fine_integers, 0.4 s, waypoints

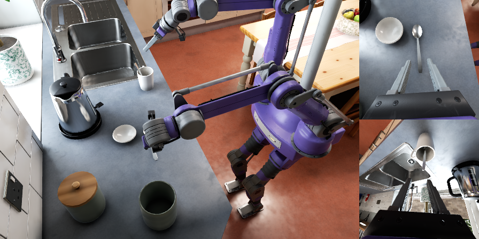R 507 -371 233, 51 -40 -76, 62 78 0, 42. L 619 48 60, -2 -49 -87, -100 4 0, 44. Camera 722 641 839, -23 -64 -73, -94 34 -1
50719,-37122,23266,8080,23271,-2952,4194,61904,4800,5984,18972,-19669,4927,4400

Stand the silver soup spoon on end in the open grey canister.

50709,-37113,23265,8079,23271,-2949,4194,61908,3921,1362,18982,-19664,4940,3600
